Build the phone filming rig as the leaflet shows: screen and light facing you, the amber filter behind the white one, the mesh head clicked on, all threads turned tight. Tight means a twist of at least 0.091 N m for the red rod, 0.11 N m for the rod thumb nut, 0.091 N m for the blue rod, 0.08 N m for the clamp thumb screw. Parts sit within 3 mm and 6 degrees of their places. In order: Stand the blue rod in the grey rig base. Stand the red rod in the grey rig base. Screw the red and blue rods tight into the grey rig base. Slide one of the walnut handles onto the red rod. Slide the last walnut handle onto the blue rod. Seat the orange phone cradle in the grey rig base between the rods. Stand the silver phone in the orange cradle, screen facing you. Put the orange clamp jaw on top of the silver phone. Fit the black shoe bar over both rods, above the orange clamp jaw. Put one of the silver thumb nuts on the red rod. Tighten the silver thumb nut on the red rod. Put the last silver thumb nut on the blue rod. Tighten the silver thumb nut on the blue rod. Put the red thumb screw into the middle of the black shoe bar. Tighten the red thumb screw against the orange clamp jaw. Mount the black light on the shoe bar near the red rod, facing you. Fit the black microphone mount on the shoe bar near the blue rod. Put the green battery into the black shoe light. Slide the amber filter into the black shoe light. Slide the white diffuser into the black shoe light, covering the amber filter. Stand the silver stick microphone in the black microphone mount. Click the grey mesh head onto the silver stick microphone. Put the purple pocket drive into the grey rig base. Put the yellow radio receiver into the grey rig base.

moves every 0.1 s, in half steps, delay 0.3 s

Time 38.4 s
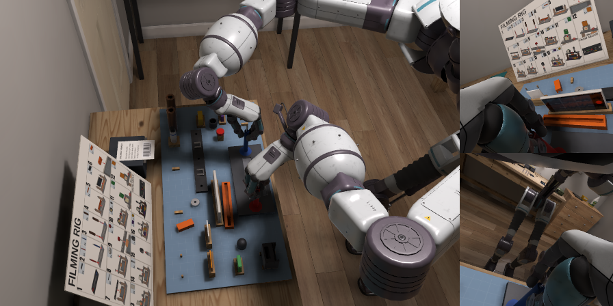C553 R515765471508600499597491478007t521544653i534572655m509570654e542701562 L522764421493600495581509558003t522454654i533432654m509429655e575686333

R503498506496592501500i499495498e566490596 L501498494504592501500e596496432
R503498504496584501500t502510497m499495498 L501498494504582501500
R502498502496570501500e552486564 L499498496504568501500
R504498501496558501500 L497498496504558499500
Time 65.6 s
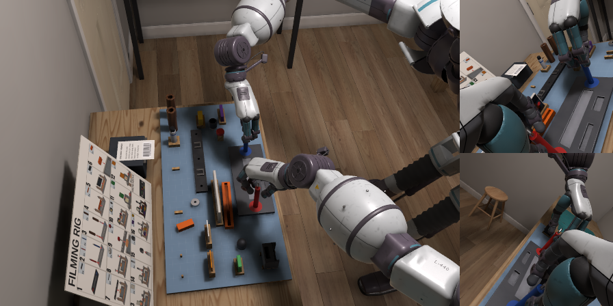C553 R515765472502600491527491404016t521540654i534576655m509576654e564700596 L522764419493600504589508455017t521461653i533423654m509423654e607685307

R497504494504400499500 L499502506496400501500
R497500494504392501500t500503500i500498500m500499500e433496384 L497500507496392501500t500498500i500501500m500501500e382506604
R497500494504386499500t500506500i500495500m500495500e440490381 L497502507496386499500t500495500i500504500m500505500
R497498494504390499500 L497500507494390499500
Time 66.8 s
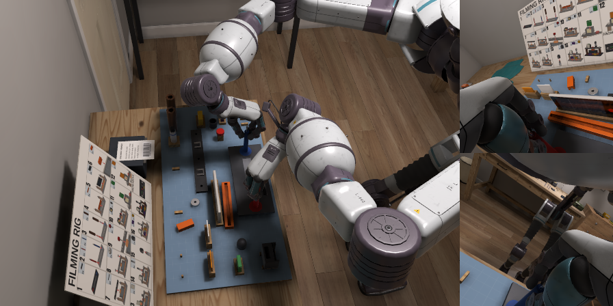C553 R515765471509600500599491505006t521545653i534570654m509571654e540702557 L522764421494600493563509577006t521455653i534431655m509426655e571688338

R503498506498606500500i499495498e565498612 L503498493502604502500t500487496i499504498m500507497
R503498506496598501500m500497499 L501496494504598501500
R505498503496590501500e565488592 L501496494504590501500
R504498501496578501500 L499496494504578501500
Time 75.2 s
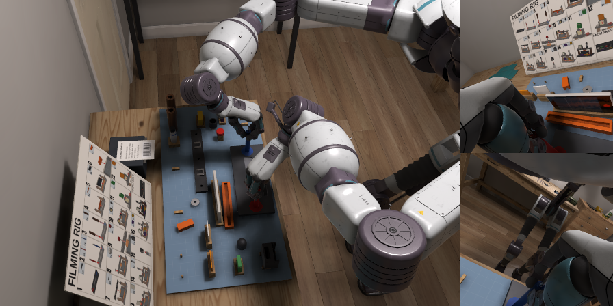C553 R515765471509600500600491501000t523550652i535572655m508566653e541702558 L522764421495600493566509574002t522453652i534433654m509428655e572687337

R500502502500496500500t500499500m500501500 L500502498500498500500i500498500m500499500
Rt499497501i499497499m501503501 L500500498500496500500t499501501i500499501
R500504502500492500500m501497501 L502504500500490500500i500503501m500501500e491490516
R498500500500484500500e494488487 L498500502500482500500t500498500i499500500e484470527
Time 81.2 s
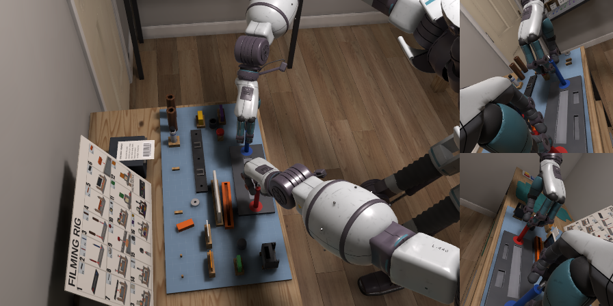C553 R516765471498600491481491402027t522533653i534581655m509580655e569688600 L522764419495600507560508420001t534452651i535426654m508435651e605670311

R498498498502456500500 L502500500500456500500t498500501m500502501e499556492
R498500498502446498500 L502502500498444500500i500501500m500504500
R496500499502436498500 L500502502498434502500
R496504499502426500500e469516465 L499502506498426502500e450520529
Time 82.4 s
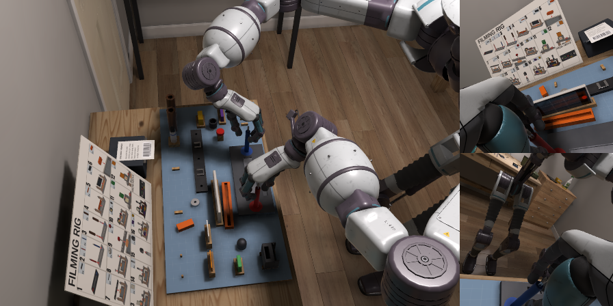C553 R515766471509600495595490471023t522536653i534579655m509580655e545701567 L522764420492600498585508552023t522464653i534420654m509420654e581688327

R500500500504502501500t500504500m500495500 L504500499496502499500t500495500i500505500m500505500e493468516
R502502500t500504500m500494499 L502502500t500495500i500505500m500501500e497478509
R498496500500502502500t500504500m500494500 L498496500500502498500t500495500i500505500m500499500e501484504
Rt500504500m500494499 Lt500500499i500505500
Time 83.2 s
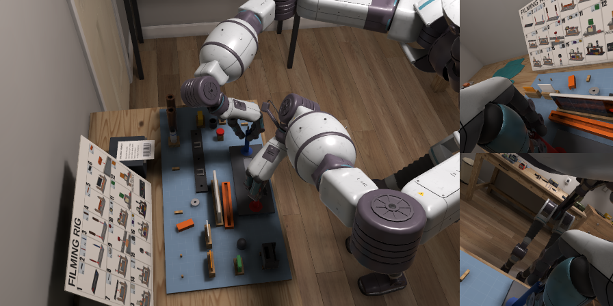C553 R515765470509600501599491510006t521546653i534577655m509568655e540699556 L522764421495600493559509580006t522455654i534430655m509426655e570677342

Rt502519492i498488496m499490494 L500502500t502478492i498508496
Rt503525489i498486495m499487493 Lt502477491i498509496m499511494
Rm499490495 L500502498t503474490i497510496m499513494
Rt503520492m500495498 Lt503473489
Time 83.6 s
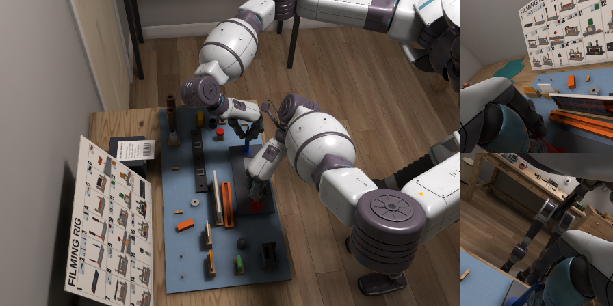C553 R515765470509600501599491510001t522549652i534577654m509565654e540699555 L522764421495600493559509580002t522453653i534432654m509428654e570677342

Rt503522491i498486495 L500502498
R500498502500502500500 L500502498500502500500
R500498502500524500500t503523490i497485495m499495497 L499502496500524500500
R501498504500554500500 L501502496500554500500e539488455
R501498504500572500500 L501502496500570502500
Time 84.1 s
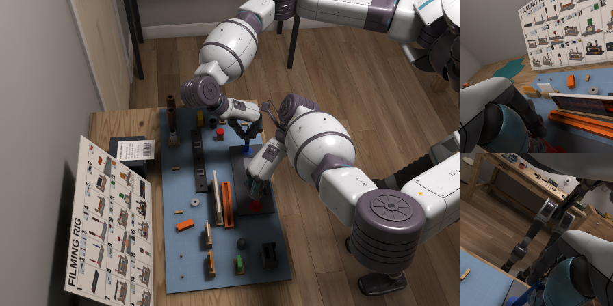C553 R514765470508600501599491510000t522551652i534576654m509561652e540699555 L522764421495600493559508580001t521452653i533433654m508428654e570677342

R503498504498576500500i497487496m499492496e534504577 L501502494500576502500e568488425
R502498502498576498500 L501502494502576500500
R502498500496574499500e543500580 L499502494502574500500e578500425
R502498498496560499500 L497500494502560502500
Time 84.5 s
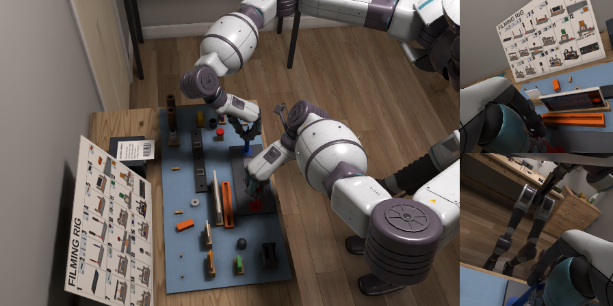C553 R514765471508600499597492478000t520551652i534575654m508561652e543700563 L522764421493600494581509558000t523452653i533432654m508430654e576675334

R503498495496542501500 L497500496502542502500
R497502496500486500500 L498502500500486500500i497514495m500507496e486500511
hold
hold
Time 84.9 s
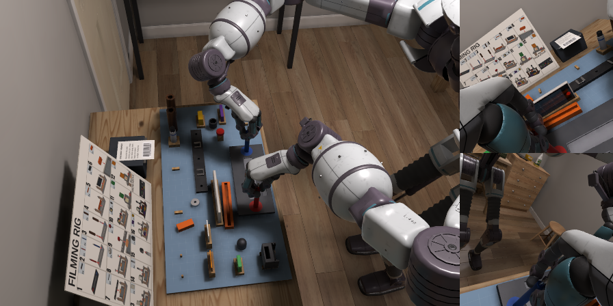C553 R515765472506600496575492434000t518551651i534573654m507561652e551700578 L523764420492600498599508512000t528450652i533430654m508433653e590675320

L498500498
R501500496
Rt505521491i498490496m500493496 Lt498485495i499508497m500505498
R503500493498500498500t504509496i498495498m501502499 L495500497t500497499i500501499m500501499
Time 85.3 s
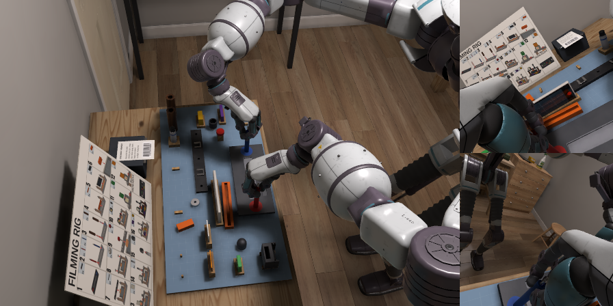C553 R514765472507600496579492439000t519552651i534574654m507561652e550700577 L523764420492600497598508518000t528449652i533430655m507433653e589675321

R505500491t502492501i499503500m501511501 L493500497502498502500t500501500i500499500m500499500
R505500491498498500500t502484502i500506501m501518502
R503498491498498500500t502483502i500507501m501519503 L496500499500498500500t499500499i499498500m500498500
Ri500505500m501515502 L498500498500498500500m500497500
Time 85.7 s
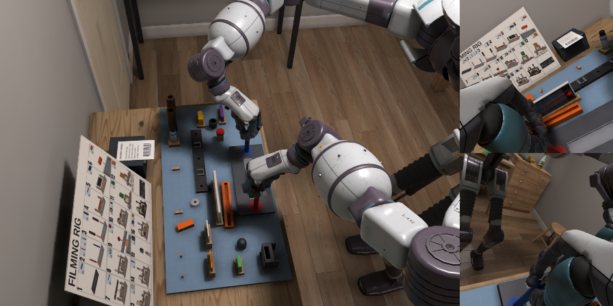C553 R514765472507600496579492439000t520551651i535574654m508561652e550701577 L523764420492600497598508518000t528450653i534430655m507433653e589675321

R498502500500482500500t500497500i499502500m501505501 L498500500500482500500t499502499i500496500m500494500
R500502500500444500500i499500500m500500501e468498443 L498500500500444500500t495508500i500492500m501488501e444498552
R499502494500412500500t500505500i500497500m500497500 L496502503498412500500t493496499i500503499m502499501
R497502492502400500500t500505500i500495500m500494500e454492399 L495502505498398498500t495484496i499510498m501508499e406512602
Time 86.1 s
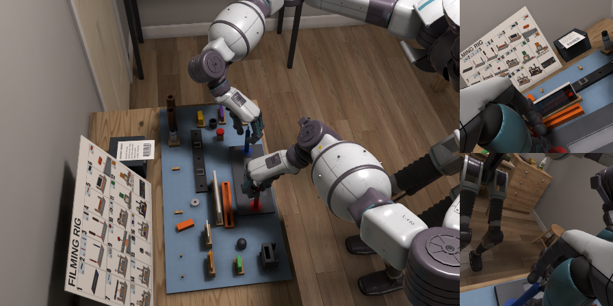C553 R515765471507600495580491440025t522535653i534580655m509580654e549701576 L522764420492600498598509520004t529454653i533428655m507431653e588675321

R497500492502412500500i500495500m500494500e464488413 L495502507498412498500t500473491i498516496m500515496
R499498496504452499500t500504500i500495500m500495500 L496498503496452499500t502473490i498512496m499512495
Ri500499500m500494500 Lt505473489
R502500500502500502500t500503500m500494500 L500498498498502500500
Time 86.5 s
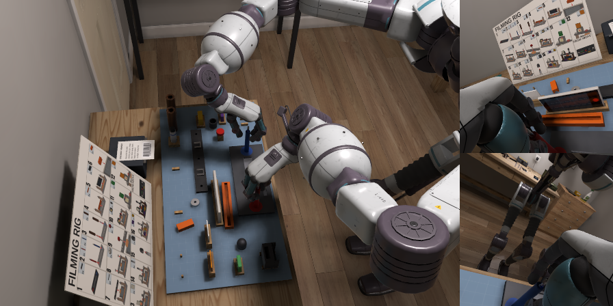C553 R515766471509600498599491489021t522538653i534578655m509579655e542701561 L522765420494600496574508567006t522455653i533429654m509428653e575677335

Rt500504500i500501500m500494500 L498500498498504500500
R500500498500502500500i500501500m500500499 Li498510496
Rt499504500m500501499
R498500500t499504500
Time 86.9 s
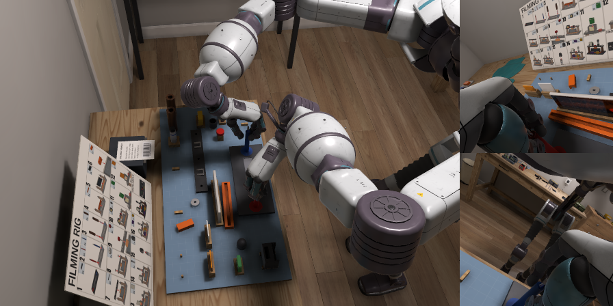C553 R515765471509600501599491510012t522542653i534576655m509572655e540700556 L522764421495600493559508581002t520453652i533431654m508430653e570678341

Rt500504500
Rt500502500
Rt501506498i499496499m500497499 Lt506475490
R498502498t501511496i499493498m499494498
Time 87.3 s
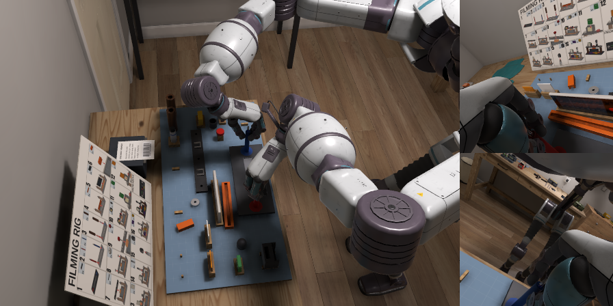C553 R515765470509600500599491509008t521546653i534577655m509572654e540700556 L522765421495600493559509580002t520453652i533431654m508430653e570678341

Rt501512496i499492498
Rt502514494i499491497m499494497
Rt502516494i498490497
hold
R500500500500502500500t502516494i498489497 L498498498500502500500
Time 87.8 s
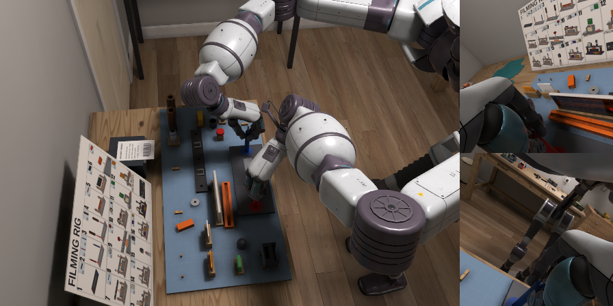C553 R515766470509600501599491509003t521549653i534576655m508568653e540700555 L522765421495600493559509580002t521453652i533431654m508430653e570678341

R500500500500524500500m500499500 L499498496500524500500
R500500502500554500500i498489496e519504547 L499500496500554500500t507475490e542484452
R502500502500572500500 L499498494500572502500t504475490
R502500502498574500500i498489496e534504575 L499498494502576502500e570488425
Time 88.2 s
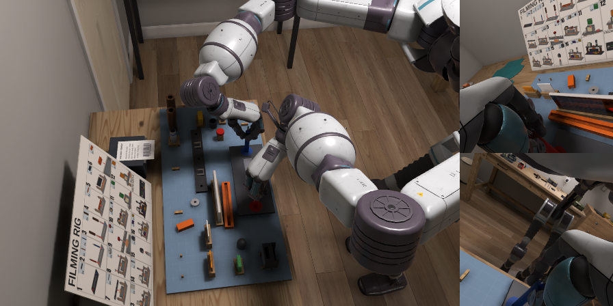C553 R514766470509600501599491508000t521550652i534576655m508565652e540700556 L522764421495600493560509580002t521453652i533431654m508430653e570678341

R502500500498574500500t505519493i498489496m500497499 L499498494502576502500
R502500500498576500500t507521492i497488496m500496498e543500582 L497498494502576502500e578498423
R504500497496576501500t509524491i497488496m500494498 L497498494502576502500
R503498495496574501500t508523490i497489496m500493496e550496578 L497498494502576502500e578500437
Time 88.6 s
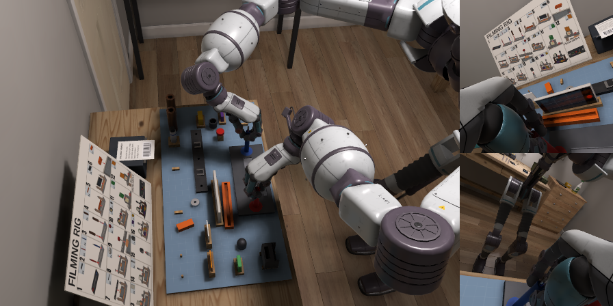C553 R515766471508600498593492464000t518551652i534574654m508566652e545701568 L522765420493600495588509546001t524452652i533430654m508433652e580675330

R501498496496560501500t509522491 L495496497502562502500
R499498494496540501500i497491497 L493496497504542501500
R499498494496528501500e521492529 L496496499504530499500
R499498494496526501500 L496496501502526500500
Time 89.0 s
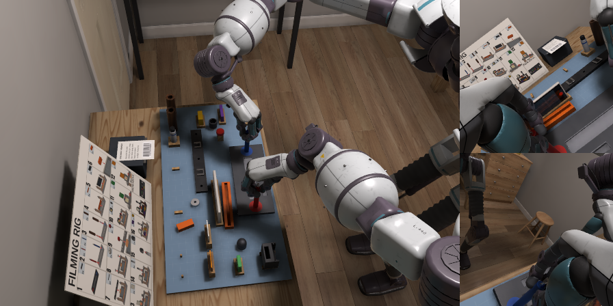C553 R515766472505600495561493421000t514552651i535571653m508566652e554700584 L523765420492600499599508494000t528450652i534429654m508436651e596675316

R499498494498526500500 L498498500500526500500
R499498492498526500500 L496496501500526502500e513488494
R498500498500490500500 L498500500500490500500
hold
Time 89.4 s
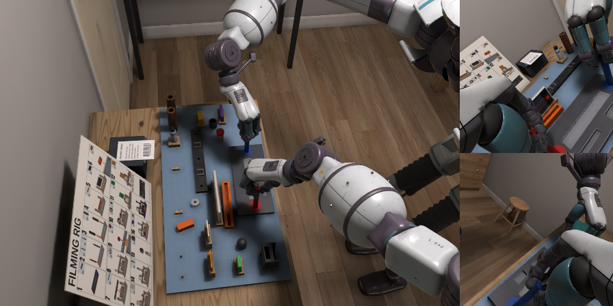C553 R515766472504600493540492409000t512552651i535569653m509567652e559699591 L522765419492600502595508469000t530448651i534429654m508437650e602675312

Rt512522491i497492496m499488495 Lt495480491i497514495m500504498
hold
hold
R500500500500500500500
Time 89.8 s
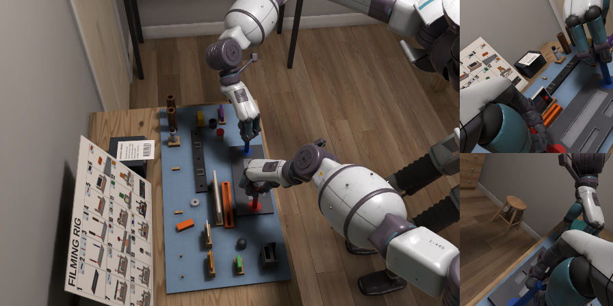C553 R515766472505600493540491409000t513553650i535569653m509567652e560700591 L522765419493600502595508470000t530447651i534429654m508436650e602675311

L500500500
hold
hold
R500500500
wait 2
Rt512521491m499489495
Rt511520491i497491497m499491495 Lt496481492
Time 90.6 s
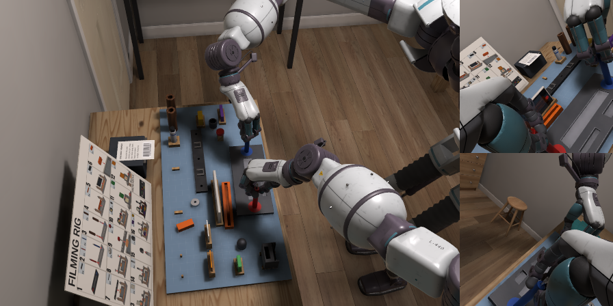C553 R515766472505600493540491409000t513553650i535570653m507568653e560700591 L522765419492600502595508469000t530447651i534429654m507436651e602675311

R500500498t511510496i498496499m500497498 Lt494490496i498508497m501498500
Rt509492501i499505501m501508501 Lt492507500i499497499m501489502
R500498498500502502500t507481502i500510501m501514502 Lt491517502i500491500m502483504
Rt507480502i500511501m501516502 Lt491519502i500491500
Rt503486502i499509501m501512502 L499498504i500492501m502484504
R498502500t501496501i499503500m501503500 Lt499505500i500497500m500494501
Ri499500500m500499500 Lm500499500
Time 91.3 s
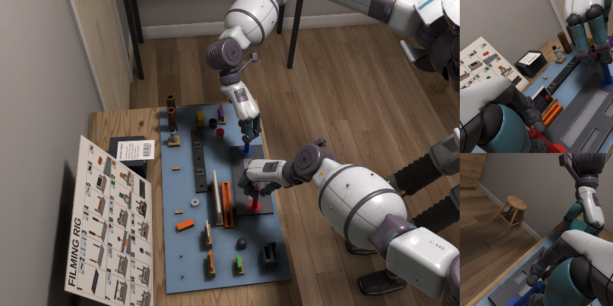C553 R516766472504600493540492409016t520541652i535577654m508577654e560700591 L522765419492600502595508470013t523458652i534422654m508425653e602675311

Li500501500m500502500
Rt500501500m500498500 Li500501500
Rt500501500
Rt500501500 Lt500499501m500501500
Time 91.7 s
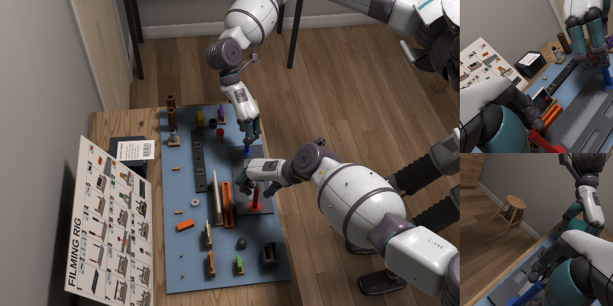C553 R515766472504600493539492408029t522533653i534581654m509583655e560699591 L522765419492600502595508469028t521466653i534418654m509417655e601675312

R500498500
hold
L500498500
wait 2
Rt500499500m500499500 Lt500498500m500501500
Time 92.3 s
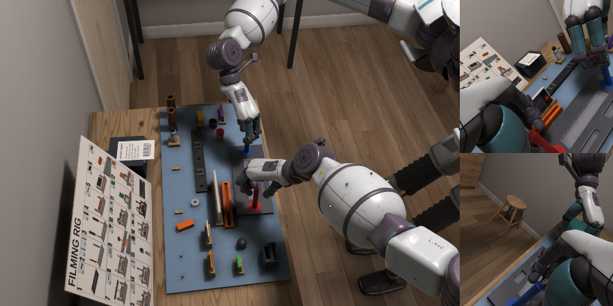C553 R515766472504600493539492408027t522534653i534581654m509582655e560699591 L522765419492600502595508469026t521465654i534418654m509419655e602675312

Rt500503500i500497500m500496500 L500500500502500502500t500495500i500503500m500505500
R500498498498500500500t500504500i500496500m500494499 L502498502t500494500i500505500m500506500
Ri500495500 Lt500494499m500506499
Rt500503500i500495500m500495500 Lt500494499i500505500m500503499
Rt500503500i500495500m500496500 Lt500495500i500505500m500501499
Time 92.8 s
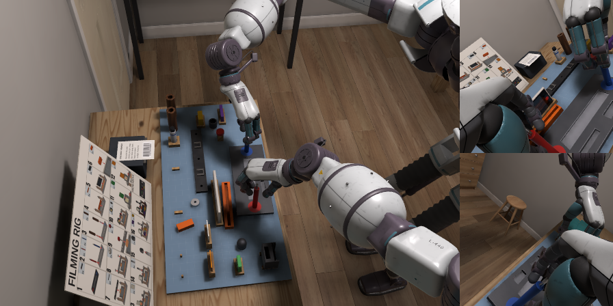C553 R515766472504600493539492408026t522534653i534581654m509581655e560699591 L522764419492600502595508469023t521463654i534419654m509420655e602675311

Rt499503500i500498500m500496500 Li500505500
Rt499503500i500501500m500495500 Lt500497500i500505500
Rt500503500m500496500 L500500500500516500500t500496500i500505500
Rt500504500m500495500 L500500500500544500500t500495500i500506500e519480493
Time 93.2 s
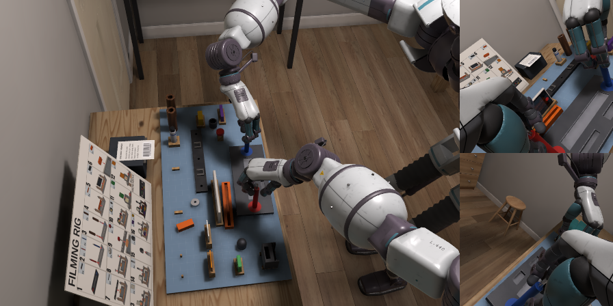C553 R515765472504600492539491409015t522539653i534575655m509574654e560700591 L522764419492600503595509470011t521456653i534426655m510423655e602675311

Rt500504500m500495500 L500500498500558500500i500506500
Rt500504500i500499500 L500498498502550500500t500496498i499502499m499503499
Rt500504500m500497500 L500500500502540500500t501490496i498503498m499506498e498452514
Rt500501500i500498500m500499500 L498500500502536500500t501485494i498504497m499509496e490436526
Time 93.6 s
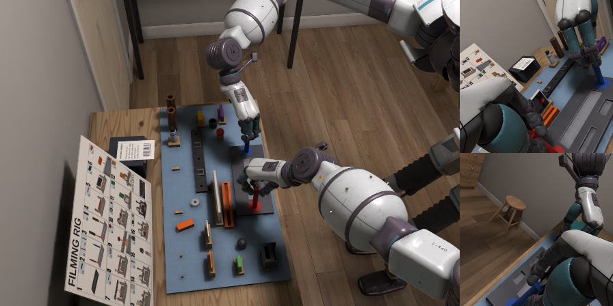C553 R515765472504600492539491408009t521543653i534577655m509569654e560700591 L522765419492600503589508456005t522453654i534431655m509423655e604674310

Rt500504499i499497499m500498499 L498498498500534500500e491456520
Rt501508497i499495498m500496497 L496496499500532500500t500486495i499505498m500508497e496500503
Rt501510497i499494498m499495497 L496496501500532500500t499486495e502540486
L498498500502534500500t498486495i499504499
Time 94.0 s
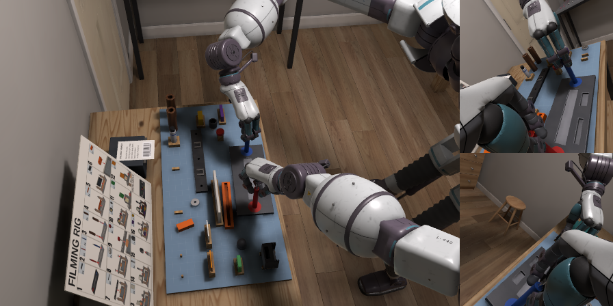C553 R515765472503600492539491408005t522546653i534576655m509566655e560699591 L522765419494600506571509430001t523451653i533434654m508425654e604663313

Rt501509497i499494498m500497499 L498498500502534500500
Ri499493498 L498498498500540500500t496486495m500506498
Rm500499500 L496498501500552500500
L496498499500562498500t494486495
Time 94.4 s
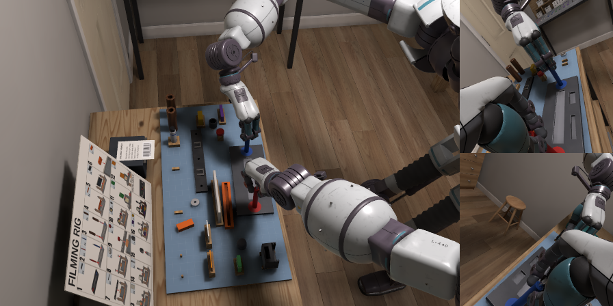C553 R515765472503600492539491408001t521547653i534575655m508562653e560700591 L522765419495600507552509415000t525451653i533435654m508426654e604669311

L496498501502570498500
L496498501502574500500t492487495m501504498
L496498503500576500500t490487494i499506497m501503498
L498498502498576498500e429522555
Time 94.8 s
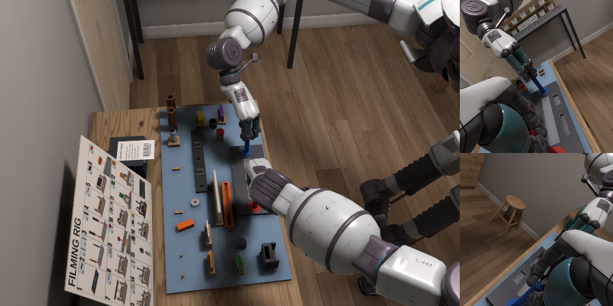C553 R515765472503600492539491408000t521547653i534575655m508562653e560700591 L521765418498600508519509402000t527450653i533434654m508428654e601683311

L498498502498578498500t488488494
L499498504498568498500e434504560
L501498504498540498500
L501498504498514498500
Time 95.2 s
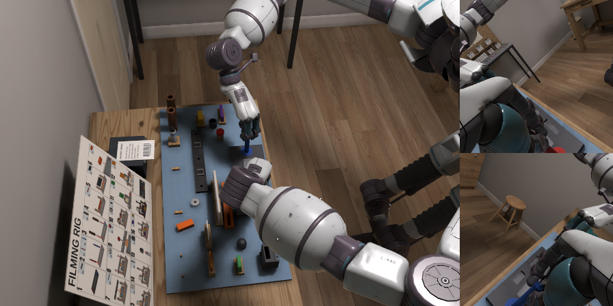C553 R515765472503600492539491408000t521547653i534575655m508562653e560700591 L521765418502600509466509406000t528449652i533434654m508428653e590691318

L500498502
hold
Rt501511497i499493498 L500500500500500500500
hold
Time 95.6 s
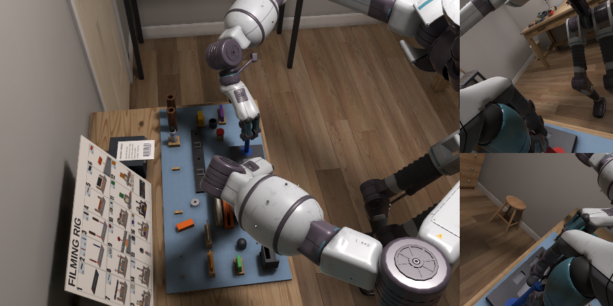C553 R515765472504600492539491408000t521547652i534575655m508562653e560699591 L521765418505600508439509421000t528449652i533435653m508427653e582692326

hold
L500500502
Rt501508497i499494498 Lt494491497i499504499m500503499
Rt500503499i499498499 L500498502t497497499i500501500m500501500
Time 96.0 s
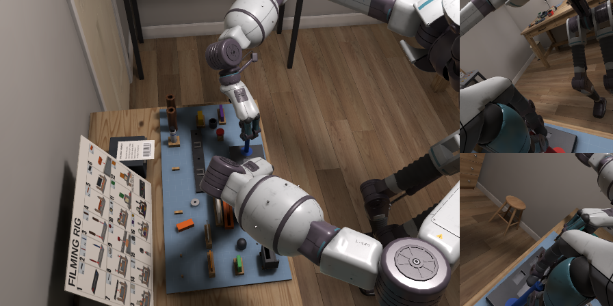C553 R515765472503600492539491408000t521548653i534574655m508562653e560699591 L521765418505600508439509421000t528449652i533434653m508427653e582692325

Rt500499500i500501500m500501500 L500498502498502498500t500501500i500500499m500499500
L500498502i500500499
Rt500499500i500501500m500502500 Lt499501500i500499500m500499500
Rt500499500i500501500m500502500 Li500499500m500499500
Rt500497500i500503500m500504500 Lt498502500i500497500m500496500
Rt500493500i500507500m500512501 Lt495509500i500491500m500493500
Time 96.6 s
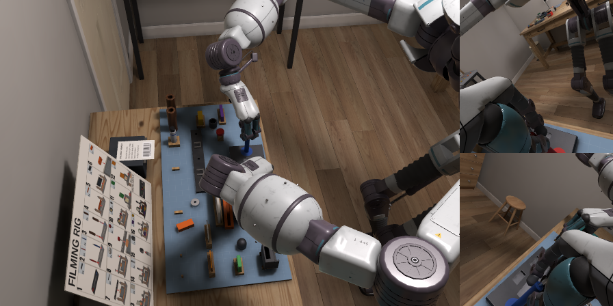C553 R515765472503600492539491408003t521546653i534576655m508563653e560699591 L521764419505600508439509421002t530451653i534432654m508426654e581692326

Rt500490500i500509500m500519501 Lt493515500i500489501m500491501
Ri499506500m501519501 Lt492514500i500491501m501494501
Ri499502500m501509501 Lt496507501i500495501m501498501
Ri500499500m501501501 Lt499501500
Ri500497500 Lm500502500
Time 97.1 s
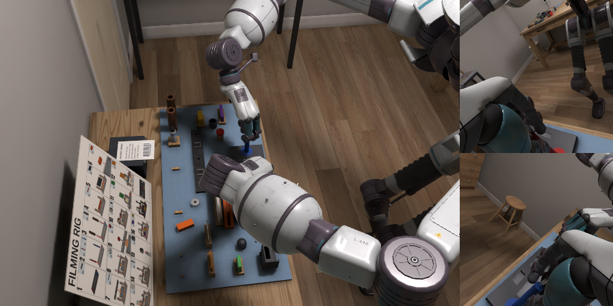C553 R515765472504600492539491408018t521540653i534582655m508574653e560699591 L521764419505600507439509421017t525459653i534424654m508419654e581692326

Ri500497500m500498500 Lt500499500i500499500
R500498500
hold
L500498500
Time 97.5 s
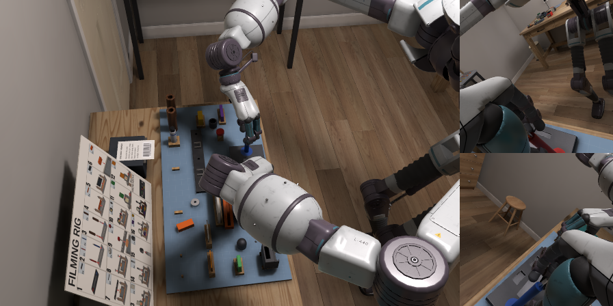C553 R515765472504600492539491409028t521535653i534584655m509582654e560699591 L521764418505600507439509421027t522466653i534420655m509417655e581692326

hold
hold
hold
R500470500 L500472500
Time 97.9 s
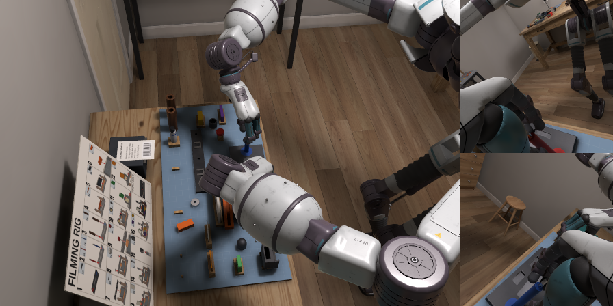C553 R515765472504600492539491408026t521535653i534582655m509582654e560699591 L521764418505600507439509421027t522466653i534419655m509418655e581692326

R498438500t501497500i500502500m500502500 L500444500e506470497
R489420504500508500500t501494500i500506500m500506500 L502424498500498500500e509460494
R478428512500520500500t500491500i500509500m500509500 L500424488500492500500e516468487
R451462521500540500500t500491500i500508500m500509500e520474523 L497446458504474497500e544484460
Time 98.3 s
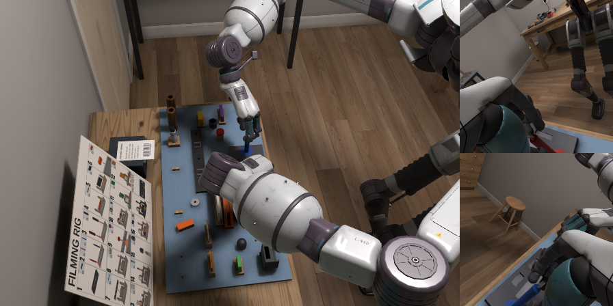C553 R515761472504600492539491408026t521535653i534582655m509582654e560699591 L521760418506600507439509421027t522466653i534419655m509418655e581692326

R428490527502558500500i500505500m500505500e523478526 L493470424506454497500e576496436
R416510531502566500500e523484524 L495492401508444497500e594504424
R416516531500568502500e520486521 L496498397508440497500e601508427
R416514533500568502500e517480515 L494498399508438499500e606508431
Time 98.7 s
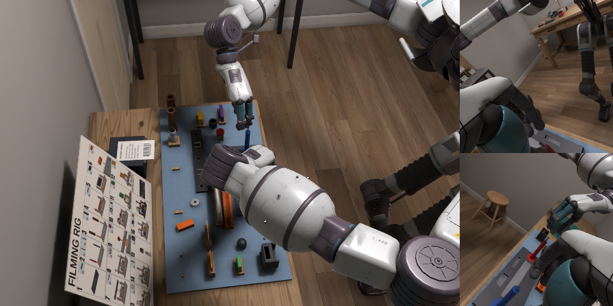C553 R507750475502600492519491402045t521525653i534591655m509591654e562692594 L520747413505599509450510414027t522466653i534419655m509418655e586685322

R417516535500568502500e510476508 L495498401508438501500e609512438
R415518535502566502500e504476501 L497500403508440501500e608512444
R416516533502566502500e494472491 L496500409508444501500e598508456
R416516531502568502500e492468487 L497500423507454503500
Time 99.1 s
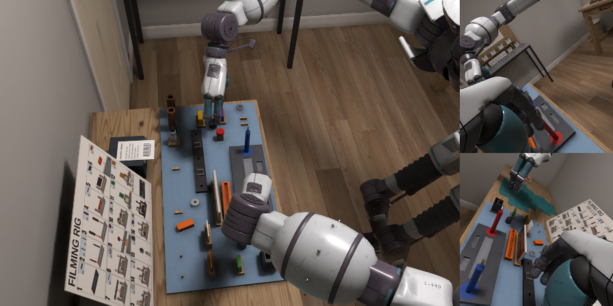C553 R490752482499600493471493405048t521524653i534592655m509592654e566689598 L519746392501599516491516402027t522466653i534419655m509418655e606686307

R414516531503568504500 L498500443505466503500
R414516531503566504500 L499502472500480502500
R420518530502562502500
R432516526502552502500 L498500500500500500500
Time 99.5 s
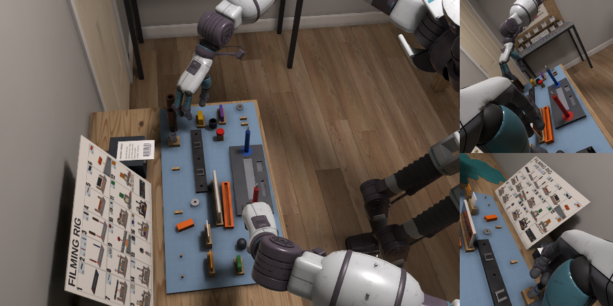C553 R472756489497600495429495430048t521524653i534592655m509592654e565683596 L517746374494598520528521406027t522466653i534419655m509418655e626688297

R449512521502540502500e479496473
R473506509503524504500 L500500500
R490500502
R500502500
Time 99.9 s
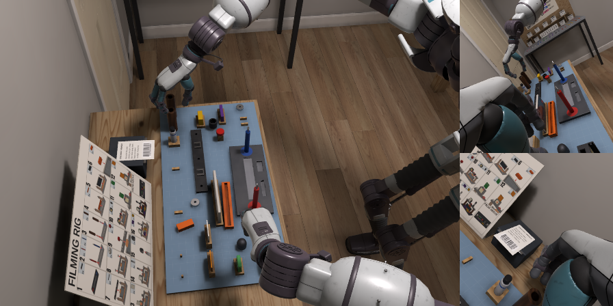C553 R457759495496600497407496464048t521524653i534592655m509592654e560682590 L517746372493598520533521408027t522466653i534419655m509418655e631688296

hold
hold
hold
R502502498
